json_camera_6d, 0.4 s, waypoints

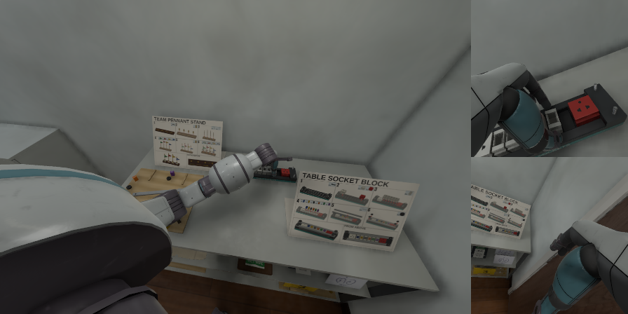R 465 300 -105, 0 72 70, 56 -57 59, 119, tips 21 -14 152, 30 130 154, 6 130 154. L 218 69 896, 25 72 65, -12 69 -71, 29, tips 21 -23 153, 22 -90 155, 9 -55 80. Base. Head 34 44. Camera 730, 0 -72 -70
{"right": {"position": [0.465, 0.300, -0.105], "rotation": [-0.826, -0.392, 0.405, 0.563, -0.575, 0.594], "gripper": 0.119, "thumb": [0.021, -0.014, 0.152], "index": [0.030, 0.130, 0.154], "middle": [0.006, 0.130, 0.154]}, "left": {"position": [0.218, 0.069, 0.896], "rotation": [0.962, -0.101, -0.255, -0.117, 0.690, -0.714], "gripper": 0.029, "thumb": [0.021, -0.023, 0.153], "index": [0.022, -0.090, 0.155], "middle": [0.009, -0.055, 0.080]}, "base": [0.000, 0.000, 0.000], "head": [0.598, 0.772]}

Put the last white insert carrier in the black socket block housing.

{"right": {"position": [0.465, 0.300, -0.105], "rotation": [-0.826, -0.392, 0.405, 0.563, -0.575, 0.593], "gripper": 0.119, "thumb": [0.021, -0.014, 0.152], "index": [0.030, 0.130, 0.154], "middle": [0.006, 0.130, 0.155]}, "left": {"position": [0.160, 0.025, 0.862], "rotation": [0.955, -0.029, -0.295, -0.197, 0.681, -0.705], "gripper": 0.037, "thumb": [0.021, -0.019, 0.153], "index": [0.021, -0.097, 0.155], "middle": [0.009, -0.054, 0.092]}, "base": [0.000, 0.000, 0.000], "head": [0.597, 0.772]}
